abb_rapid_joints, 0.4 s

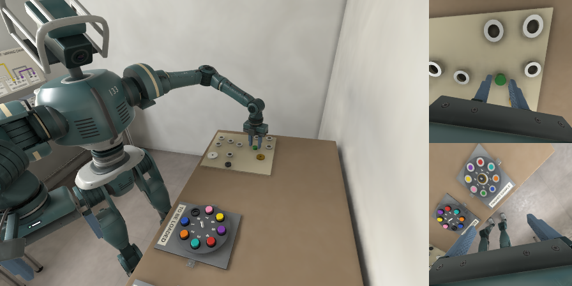R joints 105 52 -89 94 -79 102 -126, 476 -271 1165, 0 0 -100, -18 -98 0, 110. L joints 36 82 -56 84 85 -70 -82, 377 546 894, 0 -1 -100, 99 11 0, 36. Torso joints 474. Base. Camera 866 -233 1542, -58 59 -56, 75 66 -9
T_ROB_R: MoveAbsJ [105.4,51.5,-89.1,93.9,-79.2,102.2,-126.3], vmax, fine, tool0;
T_ROB_R: g_MoveTo 110.0;
T_ROB_L: MoveAbsJ [36.2,81.6,-56.0,84.1,85.3,-70.2,-82.5], vmax, fine, tool0;
T_ROB_L: g_MoveTo 36.5;
Set_torso [474.5];
Set_base [0.0,0.0,0.0];

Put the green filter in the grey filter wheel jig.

T_ROB_L: MoveAbsJ [35.8,81.0,-56.3,83.5,85.1,-69.4,-82.5], vmax, fine, tool0;
Set_base [0.0,0.1,0.0];
